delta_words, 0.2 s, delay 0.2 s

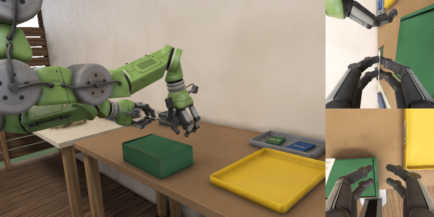R 63 253 862, 16 98 13, 62 0 -79, 30, tips 18 -23 146, 18 23 147, -18 23 146, -18 -23 147. L -66 218 943, 72 34 61, -26 94 -21, 0, tips 18 3 146, 18 -6 146, -18 -7 145, -18 3 145. Base. Camera 406, -1 20 98, 100 7 0

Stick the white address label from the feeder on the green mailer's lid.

R right 1 down 1 away 5 tipaway 0 close 1t500501500i500500500m500500500r500500500 L down 2 away 5 tipaway 0t500473482i500541470m500536474r500464472 B482486501
